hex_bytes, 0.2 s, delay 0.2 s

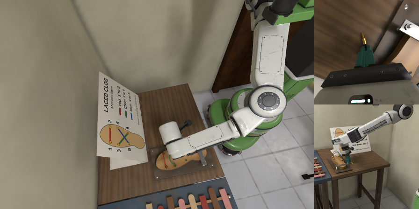R 51 775 264, 19 96 20, 73 0 -68, 4. Base. Camera 790, -6 85 53, 100 7 0

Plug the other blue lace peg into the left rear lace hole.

82180B7AD7FC65D7C2FEB800800800
